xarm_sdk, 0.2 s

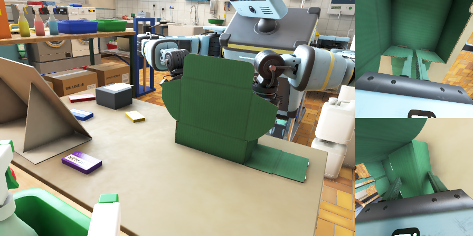R 559 -94 70, 17 47 -87, 1 -88 -48, 70. L 556 123 79, -3 0 -100, -100 3 3, 13. Base. Camera 1285 275 415, -79 -47 -39, -53 85 5
right.set_servo_cartesian([559.5, -93.8, 70.0, -151.2, -9.1, -4.2])
right.set_gripper_position(542)
left.set_servo_cartesian([555.9, 122.6, 79.0, 178.1, 0.1, -91.9])
left.set_gripper_position(100)
base.move(0.0, 0.0, 0.0)

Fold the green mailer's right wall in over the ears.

right.set_servo_cartesian([558.5, -97.1, 47.6, -164.3, -18.7, -4.5])
right.set_gripper_position(442)
left.set_servo_cartesian([556.5, 123.3, 72.2, 177.9, 0.4, -91.8])
left.set_gripper_position(104)
base.move(-0.1, 0.1, 0.0)
